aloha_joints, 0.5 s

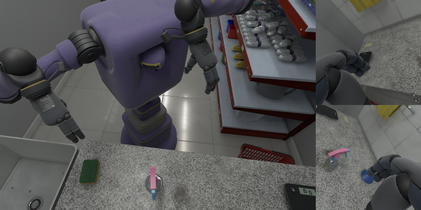R joints -23 75 68 134 87 -97 32, 316 -430 345, 1 2 -100, 100 -2 1, 83, tips 17 -11 104, 26 92 107, 7 92 107. L joints 116 6 -81 94 77 -98 86, 443 -45 395, 0 0 -100, -100 0 0, 83, tips 17 11 104, 26 -92 107, 7 -92 107. Torso joints 434. Camera 671 -374 774, -48 35 -80, 61 79 -1
[2.024, 0.098, -1.411, 1.633, 1.338, -1.718, 1.499, 1.00, 0.017, 0.011, 0.104, 0.026, -0.092, 0.107, 0.007, -0.092, 0.107, -0.401, 1.315, 1.180, 2.331, 1.526, -1.690, 0.553, 1.00, 0.017, -0.011, 0.104, 0.026, 0.092, 0.107, 0.007, 0.092, 0.107, 0.434]

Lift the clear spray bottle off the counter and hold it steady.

[2.023, 0.097, -1.412, 1.634, 1.336, -1.717, 1.500, 1.00, 0.017, 0.011, 0.104, 0.026, -0.092, 0.107, 0.007, -0.092, 0.107, -0.394, 1.194, 1.009, 2.342, 1.255, -1.512, 0.809, 1.00, 0.017, -0.011, 0.104, 0.026, 0.092, 0.107, 0.007, 0.092, 0.107, 0.435]
